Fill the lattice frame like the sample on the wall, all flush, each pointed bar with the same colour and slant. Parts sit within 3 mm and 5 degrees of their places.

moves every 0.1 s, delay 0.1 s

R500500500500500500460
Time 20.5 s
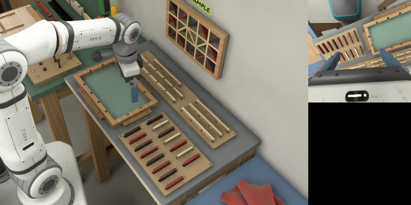C548 R483707452499600500466500594110e425621386

R501500503500503500460
R503501507500509500460
R506504515500514500460
R509509523500517500460
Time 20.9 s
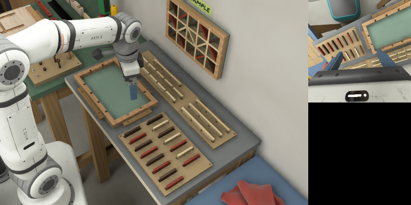C548 R484708454499600500474500597089e426621387

R512515531500518500460
R515519536500519500460
R516522539500519500460
R516525540501519500463
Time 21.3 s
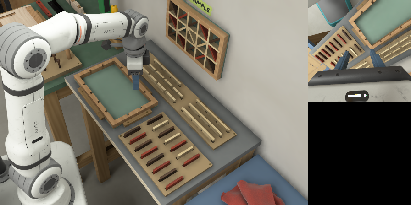C548 R490715469499600499504501600049e437624401

R516528540501519500500
R516528540501519500500
R516528540500519499500
R516528539500519499500
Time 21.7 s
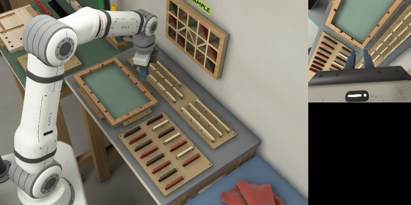C548 R495725484499600500528500596020e445629413

R516528540501519500500
R517528540501519500500
R517528540501519500500
R516528540501519499500
